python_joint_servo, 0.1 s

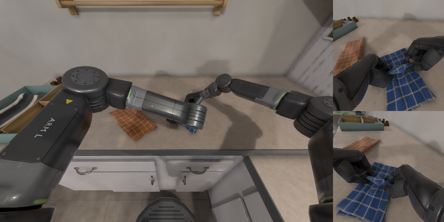R joints 93 40 -100 75 134 -54 -22, 528 -117 12, -37 32 -87, 65 76 0, 0, tips 18 40 123, 19 55 124, 7 45 62, -10 43 56, -22 41 51. L joints 101 0 -106 99 59 -94 161, 473 -72 13, 34 -29 -90, -64 -77 1, 0, tips 17 -40 122, 16 -55 123, 7 -45 63, -10 -43 56, -22 -42 51. Torso joints 306. Base. Head 0 42. Camera 90 -2 435, 72 0 -69, 0 -100 0
right.servo_j([1.619, 0.695, -1.746, 1.301, 2.343, -0.948, -0.380])
right.gripper.move(0.000)
right.move_thumb(0.018, 0.040, 0.123)
right.move_index(0.019, 0.055, 0.124)
right.move_middle(0.007, 0.045, 0.062)
right.move_ring(-0.010, 0.043, 0.056)
right.move_little(-0.022, 0.041, 0.051)
left.servo_j([1.771, 0.000, -1.853, 1.729, 1.025, -1.648, 2.801])
left.gripper.move(0.000)
left.move_thumb(0.017, -0.040, 0.122)
left.move_index(0.016, -0.055, 0.123)
left.move_middle(0.007, -0.045, 0.063)
left.move_ring(-0.010, -0.043, 0.056)
left.move_little(-0.022, -0.042, 0.051)
torso.move(0.306)
base.move(0.000, 0.000, 0.000)
head.move(0.001, 0.733)

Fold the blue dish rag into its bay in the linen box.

right.servo_j([1.630, 0.697, -1.746, 1.307, 2.338, -0.958, -0.370])
right.move_thumb(0.017, 0.055, 0.116)
right.move_index(0.019, 0.040, 0.118)
right.move_ring(-0.011, 0.042, 0.057)
right.move_little(-0.021, 0.041, 0.052)
left.servo_j([1.778, 0.003, -1.844, 1.734, 1.036, -1.653, 2.794])
left.move_thumb(0.017, -0.054, 0.116)
left.move_index(0.019, -0.041, 0.118)
